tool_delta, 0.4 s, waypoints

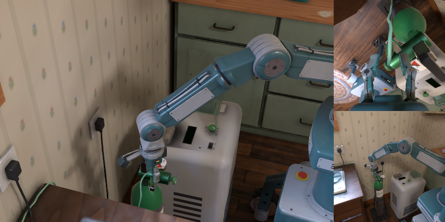R -42 1065 945, 1 100 1, -50 0 86, 32. Base. Camera 1817, 0 65 76, 100 0 0

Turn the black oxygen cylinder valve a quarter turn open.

R493510452500500469500 B500500500
